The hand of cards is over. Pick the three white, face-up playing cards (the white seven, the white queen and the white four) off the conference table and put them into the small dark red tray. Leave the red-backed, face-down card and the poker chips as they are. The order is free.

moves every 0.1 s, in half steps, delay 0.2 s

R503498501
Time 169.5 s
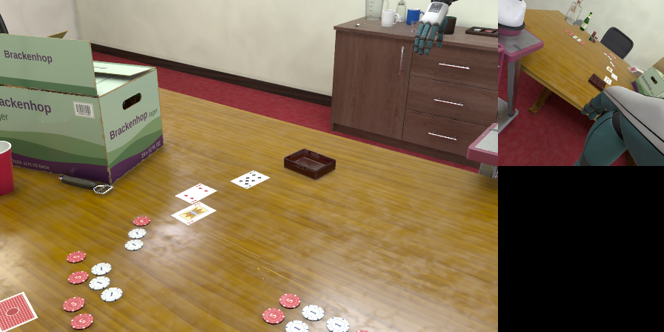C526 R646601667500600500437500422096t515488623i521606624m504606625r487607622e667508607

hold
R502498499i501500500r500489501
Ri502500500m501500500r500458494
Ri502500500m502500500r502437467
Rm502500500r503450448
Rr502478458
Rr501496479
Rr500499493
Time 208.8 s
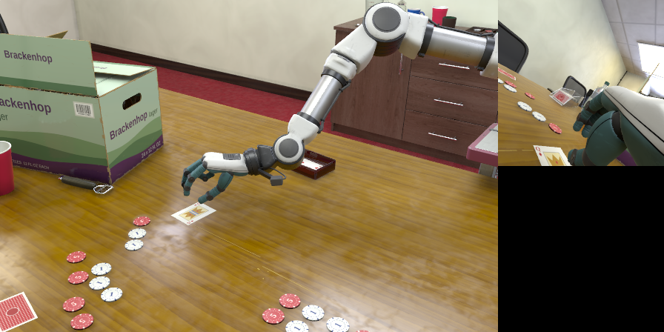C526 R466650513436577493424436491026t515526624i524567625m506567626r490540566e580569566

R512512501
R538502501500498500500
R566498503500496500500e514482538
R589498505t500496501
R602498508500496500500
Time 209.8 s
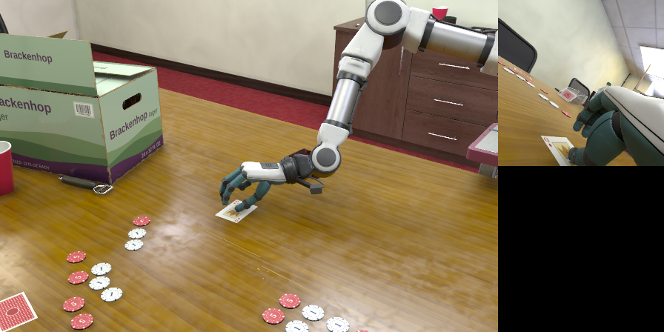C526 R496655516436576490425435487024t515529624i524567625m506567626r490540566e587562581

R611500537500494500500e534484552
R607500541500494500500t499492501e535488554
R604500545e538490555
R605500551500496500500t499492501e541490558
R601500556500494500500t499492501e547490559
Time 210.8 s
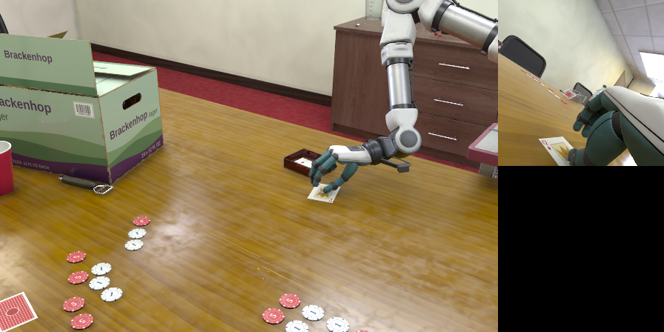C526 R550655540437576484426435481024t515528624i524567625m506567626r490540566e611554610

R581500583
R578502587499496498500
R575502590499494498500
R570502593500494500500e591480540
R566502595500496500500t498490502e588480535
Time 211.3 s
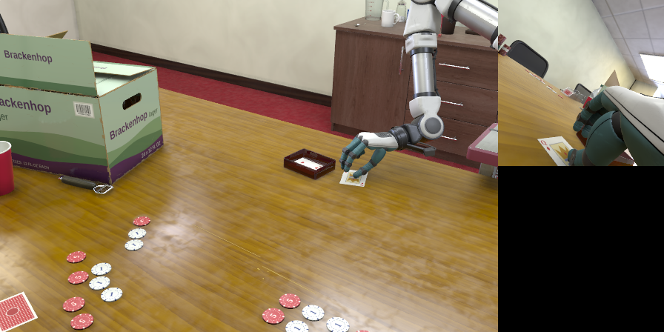C526 R571655561438577481427436478025t516527624i524567625m506567626r490540566e632548623

R563502596500496500500e581478525
R560502600502494499500
R554502598
R547502588500496500500t497489501
R539502575500496500500
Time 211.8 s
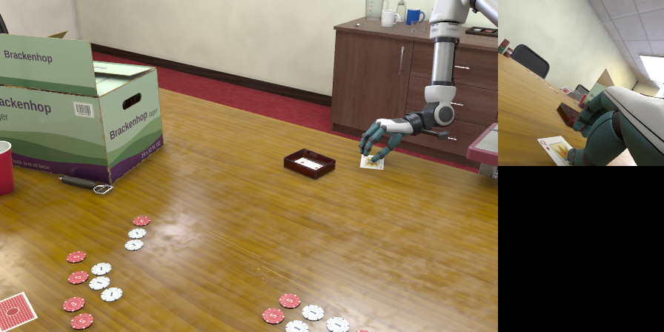C526 R587655586439576478428435474025t516527624i524567625m506567626r490540566e652542629

R525502550
R512502525
Rt497488501
hold
Rt496488502
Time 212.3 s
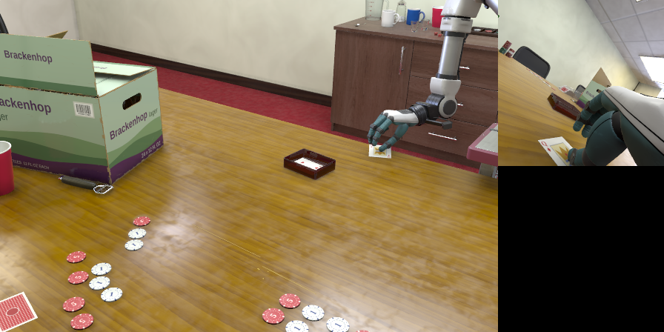C526 R593655599440576477429435473025t516528624i524567625m506567626r490540566e657540630

R503502505t496488502
R508502512t496487502
R512502516t496487501
R513502518t497486501
R508500512
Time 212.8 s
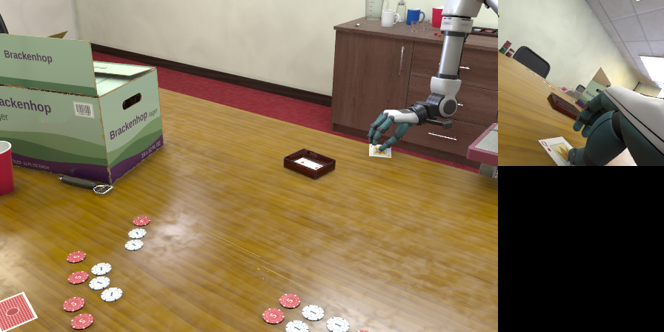C526 R594655600440576477429435473025t515528625i524567625m506567626r490540566e658540630

R500496504
R492492497
R487486491
R480480485e493484490
R472474485t500497500
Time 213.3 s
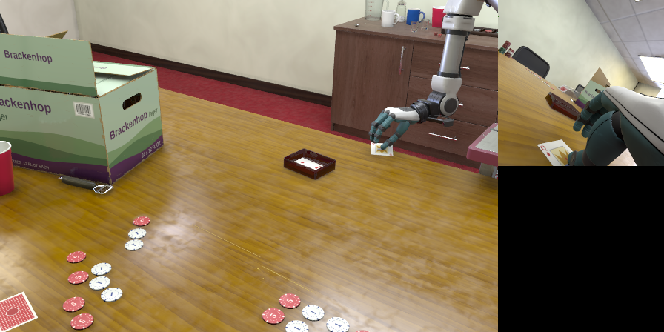C526 R594653601440577477428436473032t513520625i524567625m506567626r490540566e658538629

R481474494499496503500t502507499
R499484507497488504500t503510499
R517494525495478507500t502509499
R527498538494472510500
R534500546492468511500t501503500
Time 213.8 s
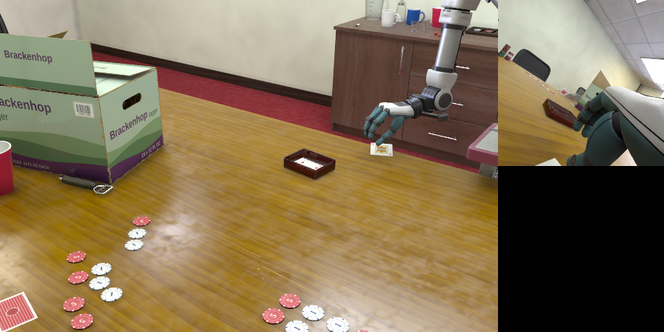C526 R590649599440575473431434469030t514522625i524567625m506567626r490540566e657536628

R538500550491466509500
R540504554491466509500t500501500
R538504555492466511500
R534512546491468509500e500560527
R524526531491468509500e493570526
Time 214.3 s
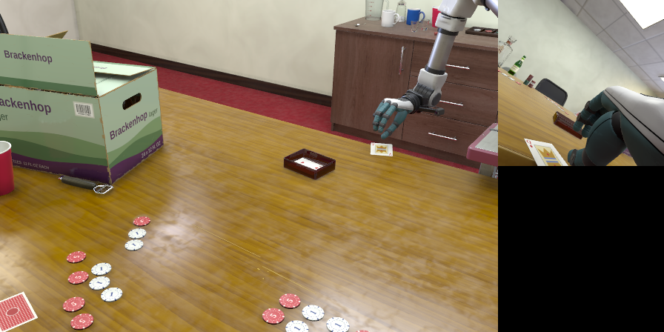C526 R600649612446567450449426456026t515526625i524567625m506567626r490540566e658546633

R513538518493470508500e482578522
R506544508493472508500
R500540496495478507500
R490526480496484506500
R482508469
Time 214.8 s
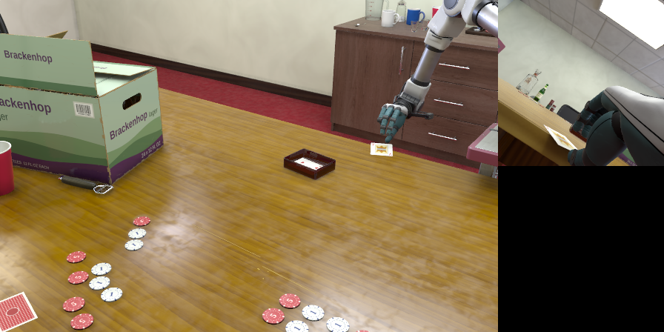C526 R604658617457559431468419451026t515526625i524567625m506567626r490540566e654565639

R480498463
R485496469500500500500
hold
R501496497
hold
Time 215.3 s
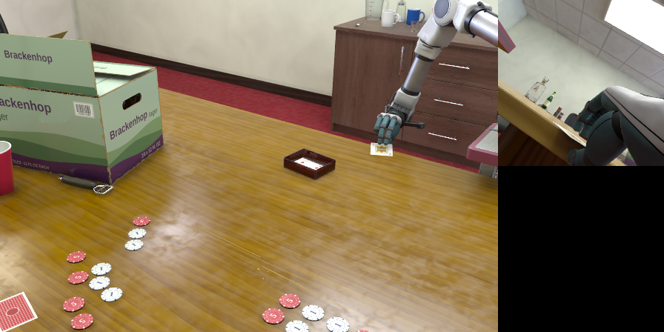C526 R600661609460557428472418450026t515526625i524567625m506567626r490540566e649565638

hold
R501494497t500505500i500495500m500494500
R500490496
R499484498t500505500i500495500m500494500
R502482499t500505500i500495500m500494500
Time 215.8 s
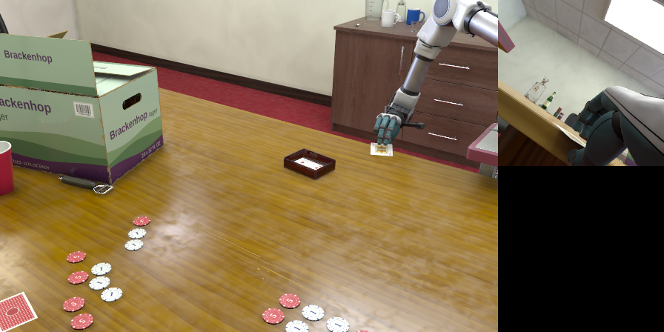C526 R600660609460557428472418450021t515529625i524565625m506564626r490540566e649565637

R502482499t500505500i500495500m500494500
R503482501t500505500i499495500m500494500
R502480499t500505500i499495500m500494500e506488499
R502480499t500505500i500495500m500494500e508488498
R501482497t500505500i500494500m500494500
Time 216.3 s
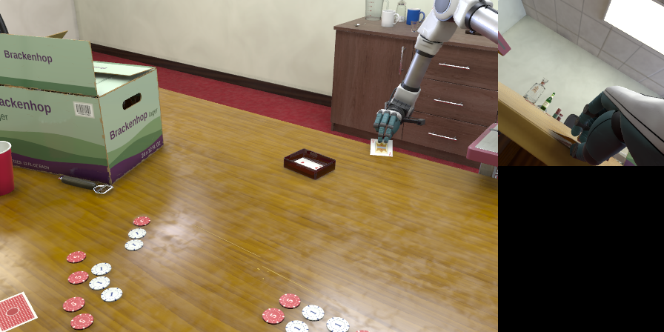C526 R600656609460557429472418450005t515536625i524557626m506555626r490540566e650561636

R501484497t500506500i500494500m500494499
R501484497t500507500i500493499
R502484499t500506499i499497499
Rt500510496i498494498m499492496r500500498
Rt500513496i498493498r500500497
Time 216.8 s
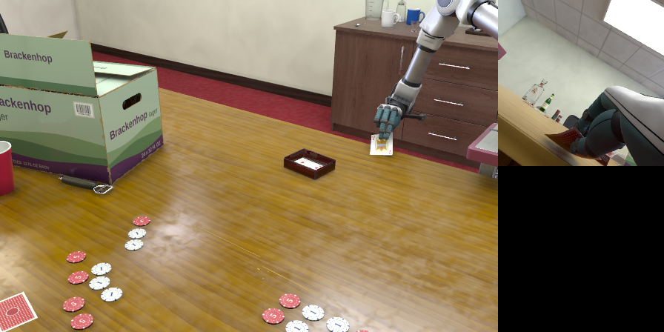C526 R600652608460557429472418450000t515538626i525551626m507552627r490540566e650557636

Rr500500497
Rr500500497
Rr500500497
R500492500r500500497
R490466498500502500500r500501498
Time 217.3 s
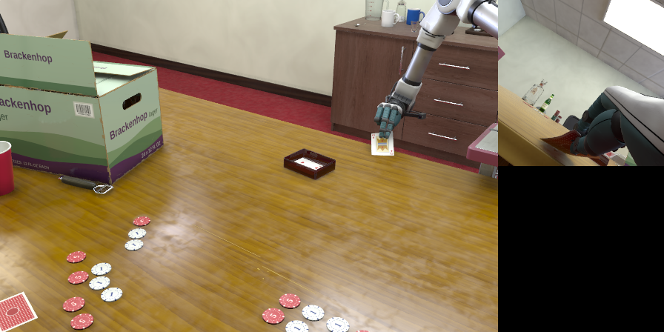C526 R600651608460557429472418450000t516538626i525550626m508551627r490540562e651557636

R475436494502506499500
R448424490503512501500r500501499
R427432487503518501500e493444472
R410444484503524501500e490454474
R402454481504526500500e482462473
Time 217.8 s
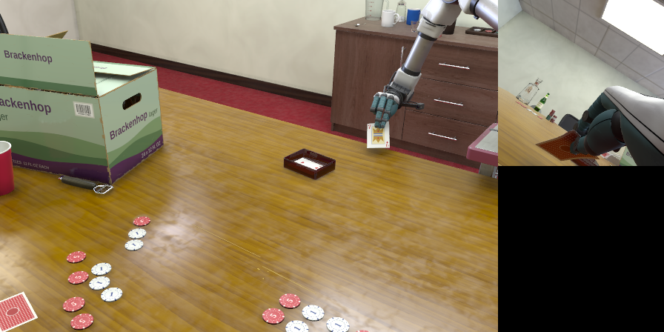C526 R591640607456558432469419451000t516538626i525550626m508551627r490542559e649545630

R398464478505528502500
R399470480505530502500
R397476481505532502500
R395480480506534499500
R393486477506536499500
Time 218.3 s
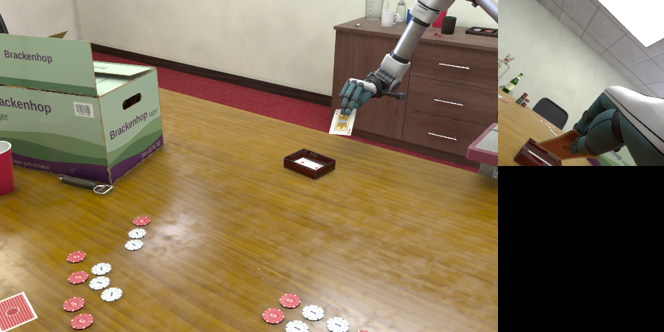C526 R564630602441561447458421456000t516538626i525550626m508551627r490542559e643536623

R395490476508538498500
R402494477508540498500e466494476
R405496475508540498500
R414496475507540496500
R426496476507540496500
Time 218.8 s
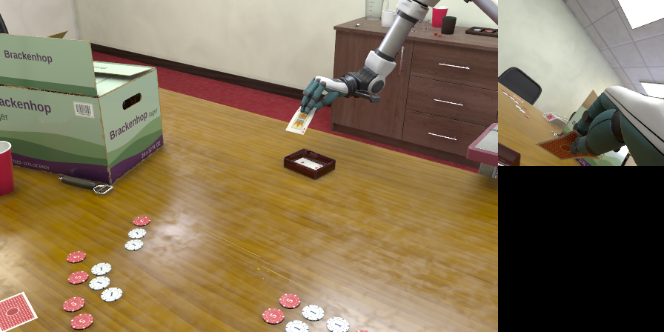C526 R535628597428564473444424468000t515538626i525550626m508551627r490542559e633533616

R436496473507542496500
R448498476505540497500
R460496473505540496500
R467496474506540495500
R480496472505540493500
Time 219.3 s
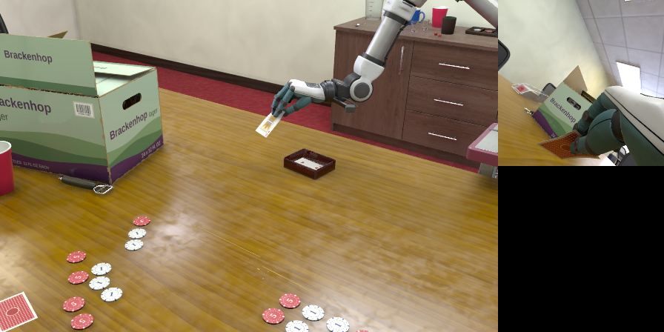C526 R517628591426568502433427487000t515538626i525550626m508551627r490542559e620530603

R488498470505542493500
R500496469504542494500
R509496469504540494500e465492442
R522496467504540494500e471492445
R532498465503540492500
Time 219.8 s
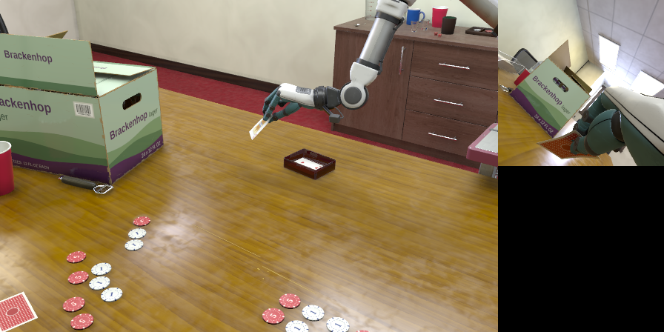C526 R513627585436571530428431510000t515538626i525550626m508551627r490542559e610526587

R540496463503540492500
R548496461503540492500
R559496458501540493500e477498449
R568498456501542493500e481500456
R576498454500540491500e481502456
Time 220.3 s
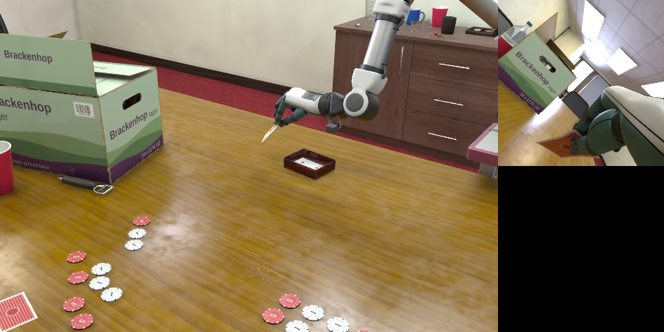C526 R523627576456574550431436534000t515539626i525550626m508551627r490542559e604524572

R581498452498540492500e483502455
R581496456499536494500e485502460
R574498460499532494500e486504467
R544498476500520496500e491506482
R520498490
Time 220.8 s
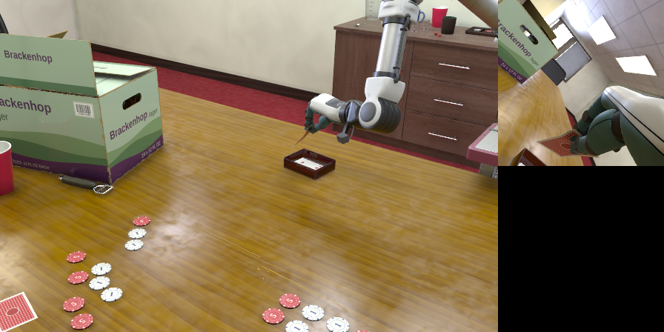C526 R544628564479577561443440556000t515539626i525550626m508551627r490542559e601523561

hold
hold
R489510510500502500500
R479524521499504503500
R472536529500506504500
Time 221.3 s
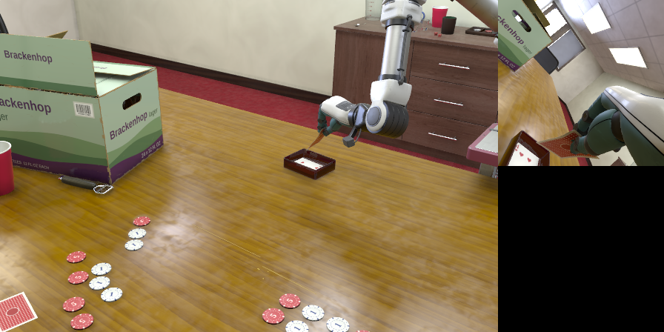C526 R548628562484577562446441560000t515539626i525550626m508551627r490542559e599525560

R470542530500508504500
R476540523e473546513
R485534519e480540514
R489530514
R493524508
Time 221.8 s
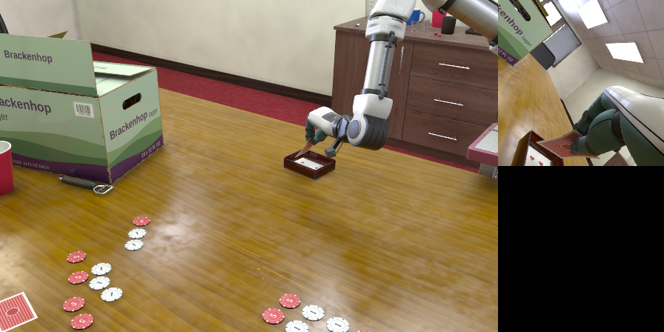C526 R541639569486577562450440563000t515539626i525550626m508551627r490542559e593535563

R498514505
hold
hold
hold
Rt500511497i499496499m498495497
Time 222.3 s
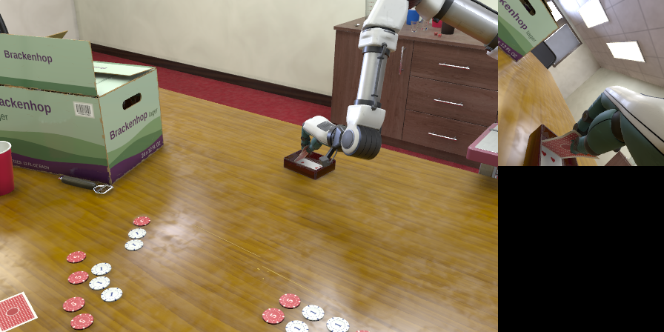C526 R539644571486577562450440563000t515539626i525550626m508551627r490542559e591539564

Rt500502499i500506501m499504498r500499503
Rt500491498i501513500m499513498r500499505
Rt500488498i500516500m500514498r500499506
Rt500487499i500514500m500513500
Rt500493499i499508499m500506500
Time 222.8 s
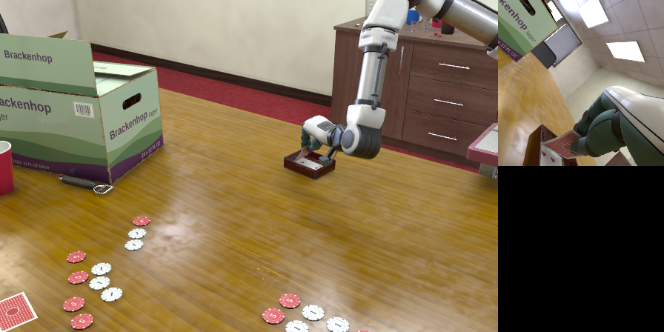C526 R539644571486577562450440563007t515536625i525557627m507559625r490541563e591539564

Rt500498500r500500501
hold
hold
hold
R504496498
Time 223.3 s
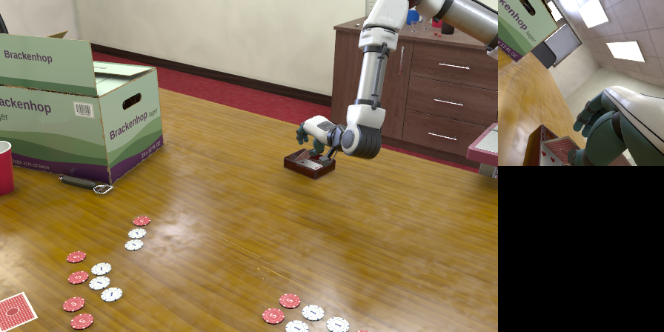C526 R539644571486577562450440563026t515526624i524567625m507567625r490540566e591539564

R505496497
R510498493
R515500486
R523500480
R528494475e496502491
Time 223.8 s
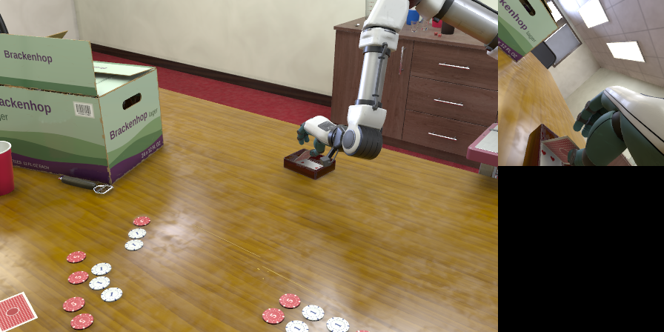C526 R540644569486577562450440562026t515526624i524568625m507567625r490540566e591539563

R526478476499502498500e506488495
R521458483496502495500e521464501
R516440488492500493500e537442507
R514430489491500491500e548432508
R514426489490500489500e552432506
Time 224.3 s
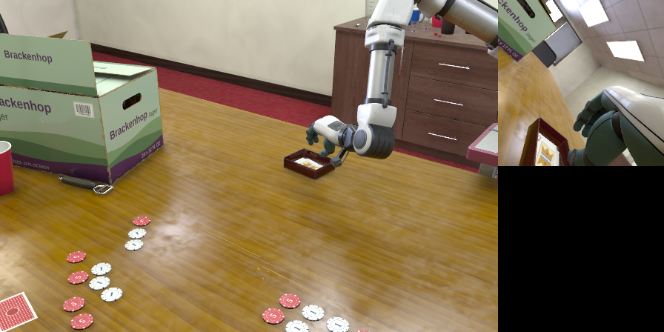C526 R546638564488578561449442564026t515526624i524568625m507567625r490540566e595532562

R514434489491500491500e549440505
R512450492493500495500
R505476496496500497500
R502492499
hold
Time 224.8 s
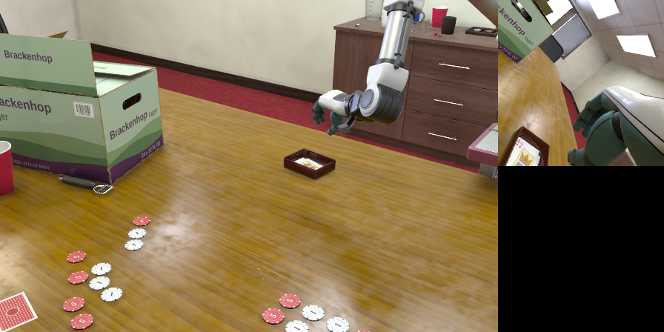C526 R549624561493583555445451568026t515526624i524568625m507567625r490540566e605518563

R503496501
R505482497t500488500i500512500m500512500
R510458493t500476500i500524500m500522500
R516436488t500467499i500532500m500530501e539460492
R519426484t500472498m500528500e548452490
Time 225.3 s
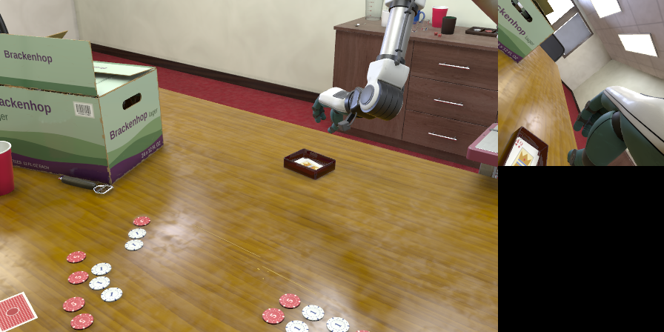C526 R549621560494584555445451568039t515520625i524574625m507574625r490540566e608515562

R519428484t500484498e549454487
R516438488t500493499i500506499e543462488
R512458492e528476493
R507480496
hold
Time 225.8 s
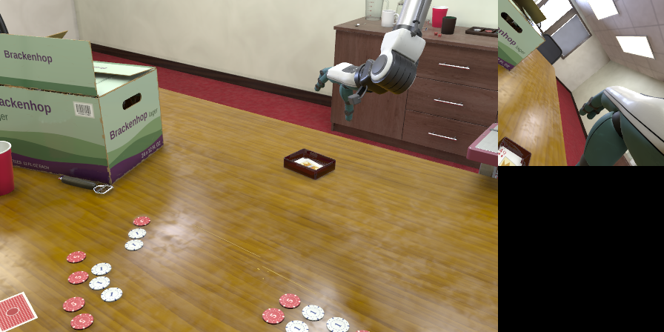C526 R553605557494584554445451568096t515488623i524604625m507606625r490540566e620505559

R503496501
hold
hold
hold
hold
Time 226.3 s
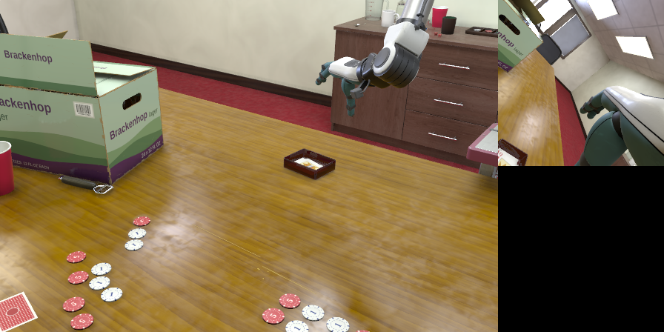C526 R553603557494584555445451568096t515488623i524606624m507606625r490540566e620504559

hold
hold
hold
hold
hold
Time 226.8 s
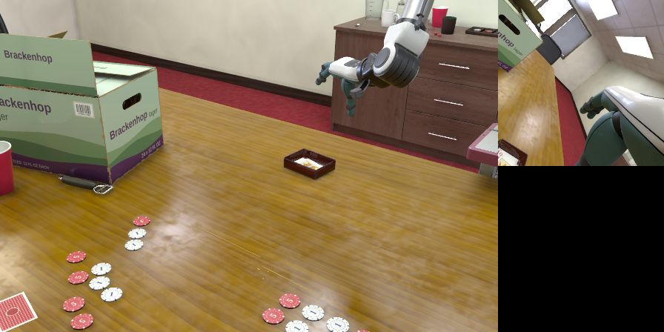C526 R553603557494584555445451568096t515488623i524606624m507606625r490540566e620504559

hold
hold
hold
hold
hold
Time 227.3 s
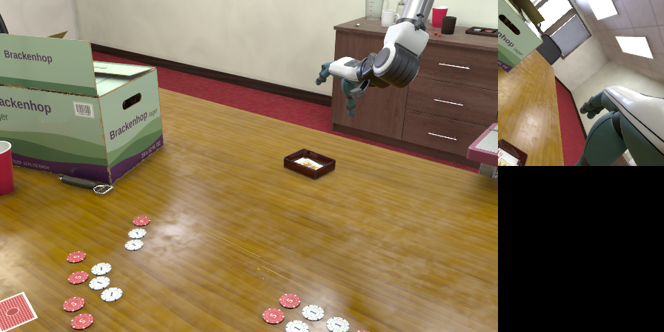C526 R553604557494584555445451568096t515488623i524606624m507606625r490540566e620504559

hold
hold
hold
hold
hold
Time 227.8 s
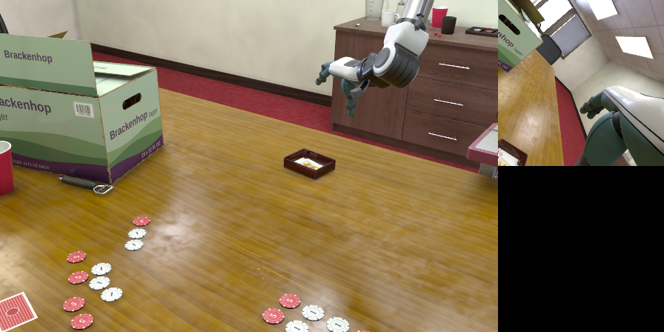C526 R553604557494584555445451568096t515488623i524606624m507606625r490540566e620504559

done
